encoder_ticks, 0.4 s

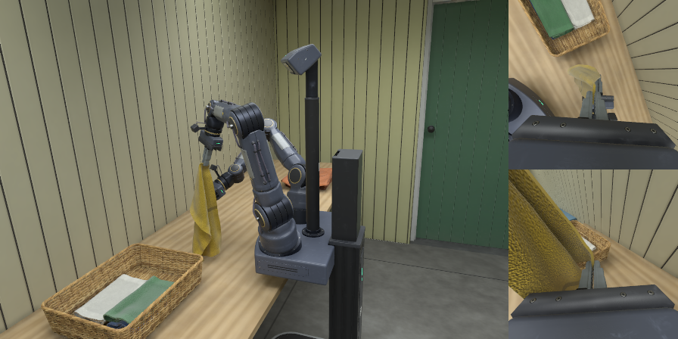R joints 25 48 53 125 6 -21 -67, 466 57 1055, 52 76 -39, 83 -56 0, 2. L joints -39 11 5 93 -31 81 105, 398 67 1239, 31 6 -95, 81 -53 23, 3. Torso joints 570. Base. Camera -350 1312 1612, 38 -88 -28, -92 -38 -5
2330,2598,2646,3466,2119,1814,1282,2,1599,2169,2101,3102,1699,2967,3247,3,570,0,0,2048

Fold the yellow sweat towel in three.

2344,2564,2651,3459,2127,1866,1288,0,1607,2162,2104,3101,1707,2963,3197,3,570,0,0,2048
